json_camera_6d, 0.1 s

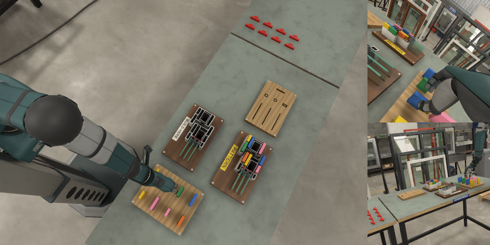R -66 237 977, 4 24 97, 85 51 -16, 32, tips 15 23 124, 21 70 126, 4 71 125. Base. Camera 1960, 2 -33 -94
{"arm": {"position": [-0.066, 0.237, 0.977], "rotation": [0.529, -0.830, 0.178, 0.848, 0.506, -0.159], "gripper": 0.032, "thumb": [0.015, 0.023, 0.124], "index": [0.021, 0.070, 0.126], "middle": [0.004, 0.071, 0.125]}, "base": [0.000, 0.000, 0.000]}

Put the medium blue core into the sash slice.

{"arm": {"position": [-0.066, 0.242, 0.991], "rotation": [0.529, -0.830, 0.178, 0.847, 0.506, -0.162], "gripper": 0.027, "thumb": [0.016, 0.029, 0.123], "index": [0.021, 0.065, 0.125], "middle": [0.004, 0.069, 0.125]}, "base": [0.000, 0.000, 0.000]}
